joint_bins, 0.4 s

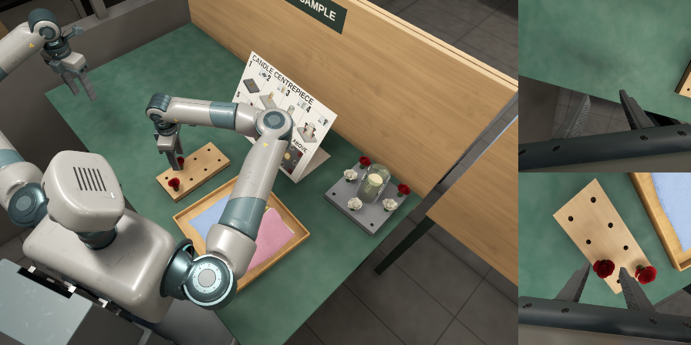R joints 96 2 -90 105 -84 88 -7, 452 116 89, 0 0 -100, -94 -34 0, 60. L joints 108 72 -82 107 -76 112 -142, 487 473 238, 0 0 -100, 0 -100 0, 61. Torso joints 591. Base. Camera -76 -408 1078, 50 20 -84, 39 -92 1

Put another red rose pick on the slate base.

122 128 123 128 122 125 128 120 128 128 128 128 128 128 128 122 128 128 128 128
